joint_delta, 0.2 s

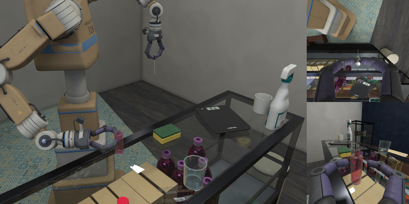R joints -58 17 20 95 7 48 122, 188 -482 69, 100 -3 -2, -3 -100 0, 41, tips 0 -29 130, 0 28 130. L joints 120 -13 -126 78 -52 36 40, 396 21 192, 0 0 -100, 82 57 0, 10, tips 0 14 130, 0 -13 131. Torso joints 629. Camera 171 -1243 585, 16 88 -45, 99 -17 2

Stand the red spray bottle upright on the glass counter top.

R447483518530503523508505t500497500i500503500 L500501500501500499500490t500492495i500514491
